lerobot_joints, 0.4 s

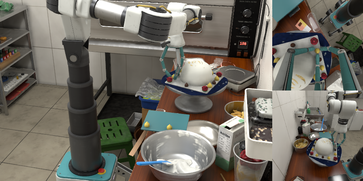R joints 82 26 -95 100 -99 83 143, 442 4 948, 0 0 -100, -36 93 0, 24, tips 0 -19 199, 15 9 200, -16 9 200. Torso joints 451. Base. Camera 475 -1476 1628, -12 88 -46, 99 13 -1
{"j1.pos": 82.2, "j2.pos": 25.9, "j3.pos": -94.9, "j4.pos": 99.6, "j5.pos": -98.8, "j6.pos": 83.2, "j7.pos": 143.3, "grip.pos": 14, "thumb_x.pos": 0.0, "thumb_y.pos": -19.4, "thumb_z.pos": 199.3, "index_x.pos": 14.8, "index_y.pos": 8.8, "index_z.pos": 199.7, "middle_x.pos": -16.4, "middle_y.pos": 9.3, "middle_z.pos": 199.6, "t1.pos": 451.4, "forward.pos": 0.0, "left.pos": 0.0, "turn_left.pos": 0.0}

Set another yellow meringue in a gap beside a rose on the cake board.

{"j1.pos": 84.8, "j2.pos": 27.4, "j3.pos": -94.2, "j4.pos": 102.0, "j5.pos": -96.3, "j6.pos": 84.6, "j7.pos": 143.3, "grip.pos": 15, "thumb_x.pos": 0.0, "thumb_y.pos": -19.7, "thumb_z.pos": 199.4, "index_x.pos": 17.2, "index_y.pos": 9.9, "index_z.pos": 200.0, "middle_x.pos": -15.9, "middle_y.pos": 8.8, "middle_z.pos": 199.7, "t1.pos": 451.5, "forward.pos": 0.1, "left.pos": -0.1, "turn_left.pos": 0.0}
